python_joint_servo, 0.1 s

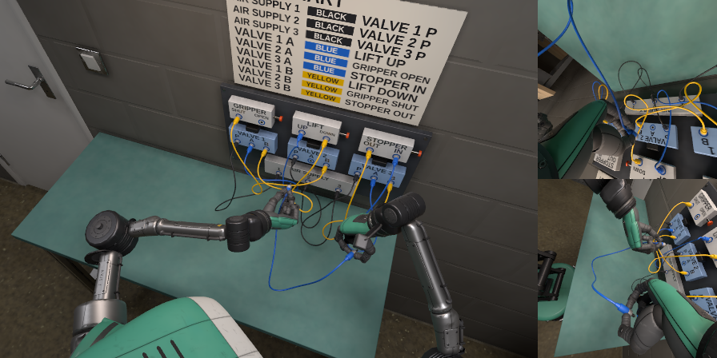R joints 110 51 -63 92 109 -106 -10, 472 -208 282, -25 -21 -95, 45 84 -30, 1, tips 19 35 106, 19 57 108, 6 45 63, -10 43 56, -22 41 51. L joints 103 33 -74 116 46 -73 -76, 586 -2 282, 100 1 0, 0 59 81, 0, tips 15 -40 124, 24 -60 126, 6 -51 124, -10 -43 56, -22 -42 51. Torso joints 180. Base. Camera 47 -154 1104, 56 21 -80, 34 -94 -1
right.servo_j([1.917, 0.889, -1.096, 1.599, 1.897, -1.847, -0.167])
right.gripper.move(0.001)
right.move_thumb(0.019, 0.035, 0.106)
right.move_index(0.019, 0.057, 0.108)
right.move_middle(0.006, 0.045, 0.063)
right.move_ring(-0.010, 0.043, 0.056)
right.move_little(-0.022, 0.041, 0.051)
left.servo_j([1.805, 0.579, -1.286, 2.022, 0.807, -1.276, -1.329])
left.gripper.move(0.000)
left.move_thumb(0.015, -0.040, 0.124)
left.move_index(0.024, -0.060, 0.126)
left.move_middle(0.006, -0.051, 0.124)
left.move_ring(-0.010, -0.043, 0.056)
left.move_little(-0.022, -0.042, 0.051)
torso.move(0.180)
base.move(0.000, 0.000, 0.000)

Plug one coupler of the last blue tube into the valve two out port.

right.gripper.move(0.000)
right.move_thumb(0.020, 0.044, 0.102)
right.move_index(0.020, 0.049, 0.103)
right.move_ring(-0.011, 0.042, 0.056)
right.move_little(-0.021, 0.041, 0.052)
left.servo_j([1.780, 0.580, -1.290, 1.884, 0.821, -1.164, -1.439])
left.move_thumb(0.016, -0.052, 0.121)
left.move_index(0.022, -0.051, 0.123)
left.move_middle(0.006, -0.048, 0.123)
left.move_ring(-0.011, -0.044, 0.055)
